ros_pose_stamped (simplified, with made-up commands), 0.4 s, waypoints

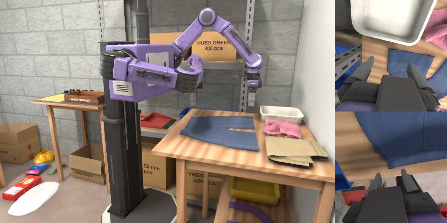R 240 185 98, 0 0 -100, 20 -98 0, 56. L 510 329 96, 0 0 -100, 21 -98 0, 94. Base. Camera 701 -942 393, -47 84 -28, 88 48 -1
right_pose: {position: {x: 0.2402, y: 0.1850, z: 0.0976}, orientation: {x: -0.995, y: -0.103, z: 0.002, w: 0.001}}
right_gripper: {position: 0.0560}
left_pose: {position: {x: 0.5104, y: 0.3294, z: 0.0965}, orientation: {x: -0.995, y: -0.103, z: 0.002, w: 0.000}}
left_gripper: {position: 0.0940}
base: {forward: 0.0000, left: 0.0000, turn_left: 0.000}

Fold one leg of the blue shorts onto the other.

right_pose: {position: {x: 0.2402, y: 0.1858, z: 0.0861}, orientation: {x: -0.995, y: -0.103, z: 0.002, w: 0.002}}
right_gripper: {position: 0.0510}
left_pose: {position: {x: 0.5105, y: 0.3294, z: 0.0864}, orientation: {x: -0.995, y: -0.103, z: 0.002, w: 0.000}}
left_gripper: {position: 0.0700}
base: {forward: 0.0001, left: 0.0000, turn_left: 0.000}
